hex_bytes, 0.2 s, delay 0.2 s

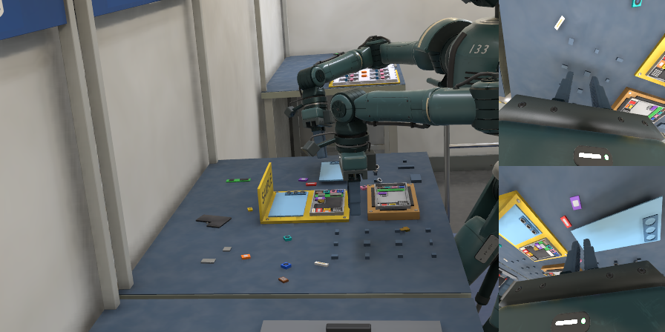R 153 518 1800, 5 94 -34, 40 29 87, 9. L 171 495 1318, 0 100 0, 5 0 100, 32. Base. Camera 592, -2 29 96, 100 9 0

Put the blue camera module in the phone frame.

7EA74E7FF74B822750EB9800800800800800800B4D800800800
